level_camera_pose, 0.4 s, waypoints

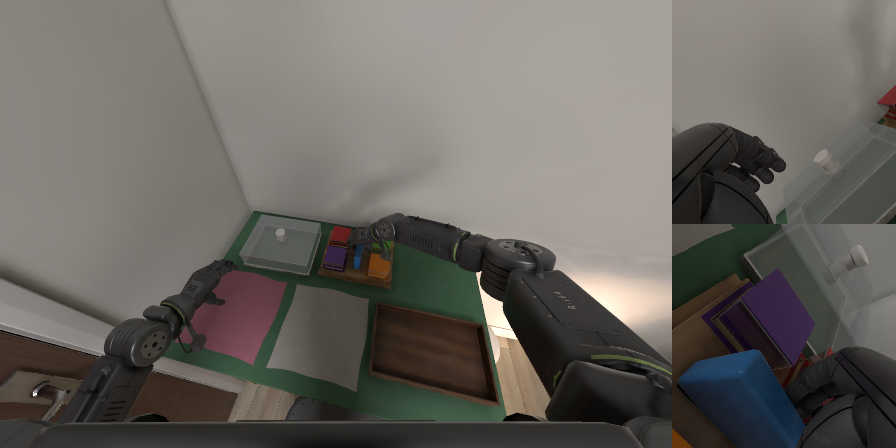R 88 660 462, 14 96 22, -96 8 25, 33, tips 12 17 105, 18 61 105, 4 62 106, -11 63 102, -23 64 91. L -275 530 260, 14 88 46, -26 48 -84, 77, tips 12 6 104, 17 -84 105, 3 -84 105, -11 -84 102, -23 -83 88. Base. Head 0 49. Camera 720, 0 75 66, 100 0 0
R522665365514596522404508525033t500500500i500500500m500500500r500500500l500500500 L431632315514588546474548416077t500500500i500500500m500500500r500500500l500500500 B500500500 E500500

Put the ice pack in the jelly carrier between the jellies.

R522665366502600504403501522033 L431633315514588546474548416078i500499500l500499500
